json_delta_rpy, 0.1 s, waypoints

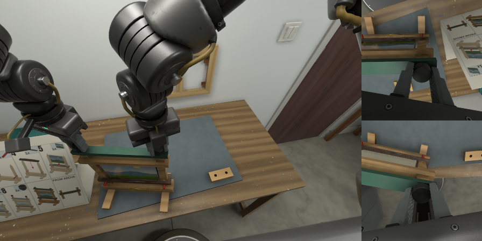R 358 19 329, 0 0 -100, 25 -97 0, 27. L 399 240 329, 1 0 -100, 42 91 0, 27. Base. Camera 128 -10 697, 66 -9 -75, -14 -99 0

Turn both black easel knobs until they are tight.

{"right": {"position": {"x": 0.5, "y": 0.5, "z": -0.2}, "rotation": {"roll": 0.0, "pitch": 0.0, "yaw": -2.0}, "grip": 0.21}, "left": {"position": {"x": 0.2, "y": 0.0, "z": 0.0}, "rotation": {"roll": 0.0, "pitch": 0.0, "yaw": -2.0}, "grip": 0.21}, "base": {"forward": 0.1, "left": 0.0, "turn_left": 0.0}}
